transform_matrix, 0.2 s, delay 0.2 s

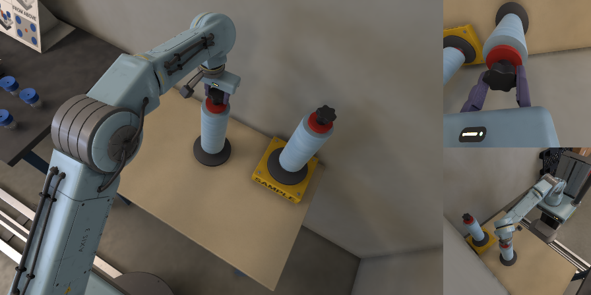R 719 59 1074, 0 0 -100, -7 100 0, 46. Camera 304 -171 1648, 43 18 -88, 50 -86 7
matrix: -0.998 -0.069 0.001 0.719 -0.069 0.998 -0.001 0.059 -0.001 -0.001 -1.000 1.074; gripper: 0.046

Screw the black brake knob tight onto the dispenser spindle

matrix: -0.662 0.750 0.008 0.737 0.750 0.662 -0.006 0.050 -0.010 0.002 -1.000 1.075; gripper: 0.036
